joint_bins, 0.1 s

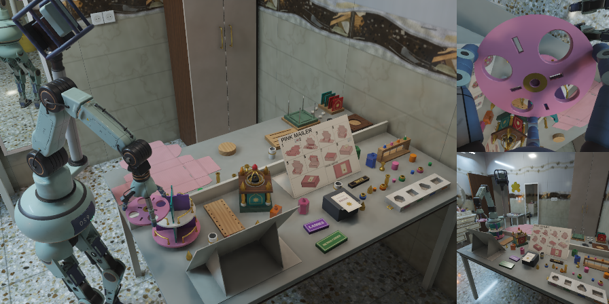R joints 8 19 97 1 59 -144, 483 -68 279, -1 0 -100, -72 70 1, 142, tips 0 -81 146, 74 44 143, -75 44 143. Torso joints 308. Base. Camera 1193 -986 1271, -32 77 -56, 93 36 -4

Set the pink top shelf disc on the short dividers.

119 129 125 127 129 131 249 128 128 128 128 128 128 128 128 128 128 128 128 128
